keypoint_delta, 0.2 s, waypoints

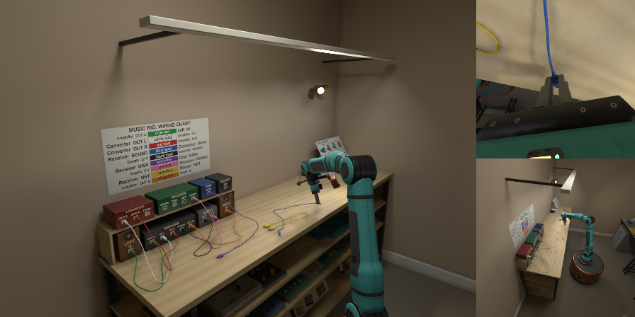R 471 688 1698, 25 97 -4, 15 0 99, 12. Camera 733, 0 24 97, 100 1 0

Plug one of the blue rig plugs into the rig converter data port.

R478435478498501513494501490
